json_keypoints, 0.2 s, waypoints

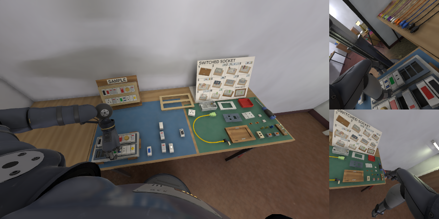R 360 -470 352, 0 0 -100, 97 -25 0, 96, tips 15 -12 123, 21 106 124, 4 106 125, -13 107 122, -28 104 102. L 237 312 69, 1 -3 -100, 93 37 0, 52, tips 15 -13 125, 24 -80 126, 7 -80 126, -10 -42 58, -22 -41 53. Base. Camera 122 17 656, 59 14 -80, 23 -97 0
{"right": {"points": [359.4, -470.0, 471.6, 303.4, -455.8, 351.5, 415.9, -484.3, 351.7], "thumb": [14.9, -12.0, 123.1], "index": [21.1, 105.6, 124.2], "middle": [4.0, 106.3, 125.3], "ring": [-12.5, 106.7, 121.6], "little": [-28.1, 104.4, 102.2]}, "left": {"points": [236.1, 315.8, 189.3, 270.7, 325.5, 69.3, 204.0, 299.0, 69.4], "thumb": [15.2, -13.1, 124.6], "index": [23.9, -79.8, 125.6], "middle": [6.6, -80.0, 125.7], "ring": [-10.2, -42.3, 58.3], "little": [-21.9, -41.3, 53.3]}, "base": [0.0, 0.0, 0.000]}

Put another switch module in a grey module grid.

{"right": {"points": [359.6, -470.5, 471.3, 303.6, -456.3, 351.2, 416.0, -484.8, 351.4]}, "left": {"points": [252.5, 264.5, 200.4, 288.1, 275.3, 80.5, 219.1, 248.7, 80.4], "thumb": [15.3, -12.5, 124.6], "index": [23.9, -81.0, 125.6], "middle": [6.6, -81.2, 125.6], "ring": [-10.1, -40.1, 61.8], "little": [-21.3, -39.7, 57.2]}, "base": [0.0, 0.0, -0.001]}
